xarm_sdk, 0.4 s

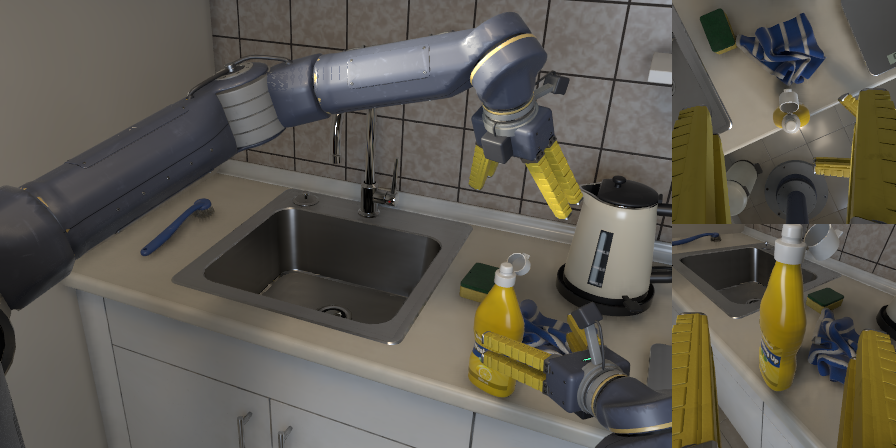R 745 171 1058, 10 98 -17, 100 -10 0, 110. L 775 255 1237, 41 15 -90, 35 -94 0, 109. Camera 170 -430 1642, 37 81 -46, 91 -41 0
right.set_servo_cartesian([744.7, 170.9, 1058.3, 179.5, -80.2, 84.9])
right.set_gripper_position(849)
left.set_servo_cartesian([775.5, 255.4, 1237.4, -180.0, -26.0, 20.5])
left.set_gripper_position(839)

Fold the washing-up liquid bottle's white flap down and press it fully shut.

right.set_servo_cartesian([748.9, 226.8, 1031.1, 180.5, -79.8, 83.5])
right.set_gripper_position(779)
left.set_servo_cartesian([794.4, 261.1, 1212.6, -180.0, -26.0, 20.5])
left.set_gripper_position(366)
